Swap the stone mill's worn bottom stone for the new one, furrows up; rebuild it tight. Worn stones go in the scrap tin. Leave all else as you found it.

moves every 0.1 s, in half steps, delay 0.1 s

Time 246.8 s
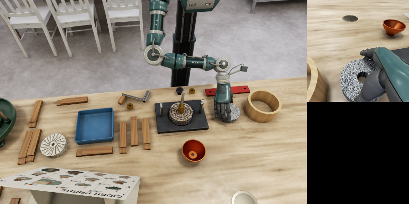C553 R591717401546584471454494412096t498493621i523619618m503616624r486615619l467615595e499675456

R501504503t503487495m500508497r499508496
Rt497494496m500498502r501496503
Rm501493504r502492505
Rt496499499r502493504
Rr501496502
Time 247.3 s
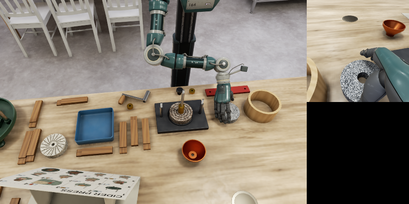C553 R590718401546584471454494412096t499475615i523619618m504624621r485622616l467615595e499675456

Rm500499501
Rm500499501
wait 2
R501484503
R501466503
R502458501
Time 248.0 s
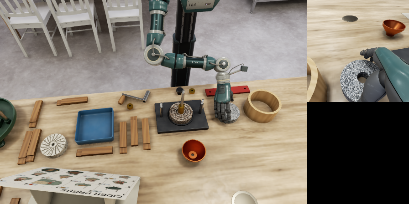C553 R590717401546584471454494412096t498478616i523619618m504622623r486620617l467615595e499675455

R502464501
R502478501e500488490
hold
hold
hold
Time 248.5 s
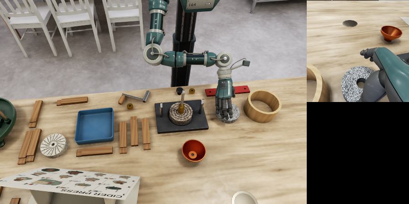C553 R590710401546584471454494412096t498477616i523619618m504622623r486620617l467615595e498673453

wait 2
Rt502499500i500499500m500499500r500498501
Rt507503503i501495503m501495501r500476505l501492505
Rt512508505i501491504m501490502r502437493l505462512
Rt514510506i501491504m502487502r504425461l511432493
Rt511508505m501490502r503449449l510435462
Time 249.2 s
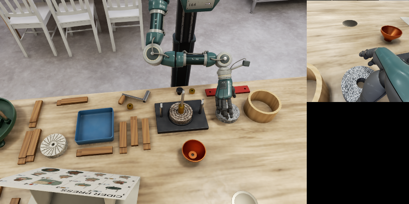C553 R590710401546584471454494412096t505479618i523613621m505617624r487591622l469603603e498673453

Rm501494501r502482458l505463456
Rt502502501l502492470
Rl500501491
R501496503t500503501i500497501m500497500r500500497l500501495
R492482502t500508501i500491501m500492500
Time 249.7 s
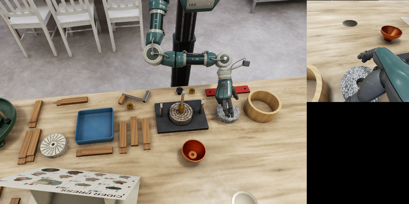C553 R590710401546584471454494412096t515488623i524606624m506606625r490540568l478539562e498673453

R477464501502500501500t500513501i500487501m500488500
R461436500502498504500t500514501i500487500m500488500l501500500
R447416500504498505500t500512500i500488500m500488500e454460478
R440404500505498506500t500512500i500488500m500488500e448452477
R436402497507498507500t500512500i500488500m500488500e450448478
